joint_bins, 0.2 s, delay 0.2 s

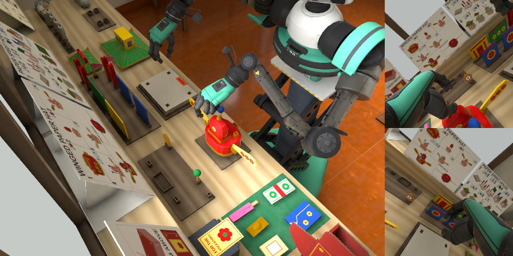R joints 97 76 -70 123 -108 78 -134, 492 -269 264, 6 0 -100, 100 1 6, 22, tips 15 28 125, 24 65 125, 6 65 125, -10 40 66, -21 39 60. L joints 62 20 -54 120 22 -101 55, 487 -17 194, 19 -4 -98, -97 16 -19, 36, tips 15 -22 125, 24 -72 126, 7 -73 126, -10 -40 66, -21 -39 59. Torso joints 235. Base. Camera 921 594 1057, -32 -53 -79, -82 57 -5

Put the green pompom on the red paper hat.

128 128 128 128 128 128 128 60 128 128 128 128 128 128 128 128 128 128 128 128 128 128 128 128 126 127 111 117 125 140 95 128 128 128 128 128 128 128 128 128 128 128 128 128 128 128 128 128 128 128
